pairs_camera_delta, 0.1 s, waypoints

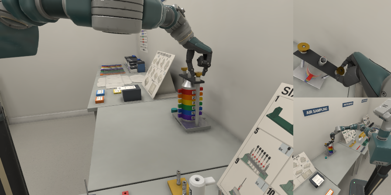R 197 -94 729, 6 95 31, 98 -11 16, 13, tips 19 28 124, 15 67 125, 6 45 69, -10 42 62, -21 41 56. Base. Camera 388, -5 -95 -31

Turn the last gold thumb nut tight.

position x=+0 y=-2 z=+0 rotation rx=+0.1 ry=+0.1 rz=+0.0 grip=+3 thumb thumb_x=-1 thumb_y=-4 thumb_z=+0 index index_x=-1 index_y=+4 index_z=+0 middle middle_x=+0 middle_y=+0 middle_z=-1 ring ring_x=+0 ring_y=+0 ring_z=+0 little little_x=+0 little_y=+0 little_z=+0 | base forward=+0 left=+0 turn_left=+0.0
